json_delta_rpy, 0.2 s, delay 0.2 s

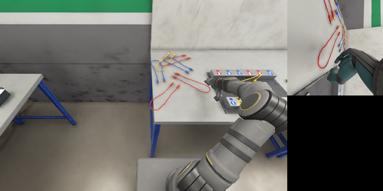R 591 -268 57, 34 -49 -81, 82 57 0, 11, tips 14 23 91, 15 56 92, 5 37 62. Base. Head 0 50. Camera 17 158 651, 64 0 -77, 0 -100 0

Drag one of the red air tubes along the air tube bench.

{}
